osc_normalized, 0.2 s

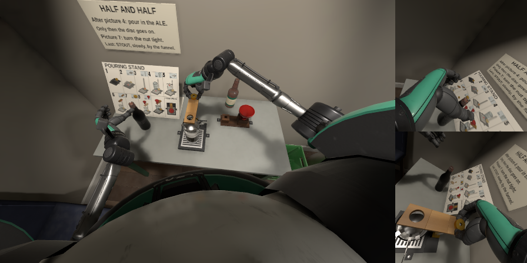R 500 -105 248, 2 -1 -100, 62 79 1, 21, tips 14 29 124, 24 65 125, 6 65 125, -9 40 58, -21 40 53. L 460 208 292, 90 -33 -27, -35 -94 0, 88, tips 15 5 124, 21 -98 126, 4 -98 125, -13 -98 121, -28 -97 106. Base. Head -14 60. Camera 68 -16 703, 47 -12 -87, -24 -97 0

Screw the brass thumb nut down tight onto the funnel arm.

[0.004, 0.002, 0.000, 0.021, -0.001, -0.619, 0.87, -0.002, -0.022, 0.009, 0.002, 0.018, 0.006, 0.001, 0.007, 0.003, -0.003, 0.004, -0.007, -0.001, 0.003, -0.007, 0.000, 0.000, 0.000, 0.000, 0.000, 0.000, -0.84, 0.000, 0.000, 0.000, 0.000, 0.000, 0.000, 0.000, 0.000, 0.000, 0.000, 0.000, 0.000, 0.000, 0.000, 0.000, 0.000, 0.000, 0.000, 0.000, 0.000]
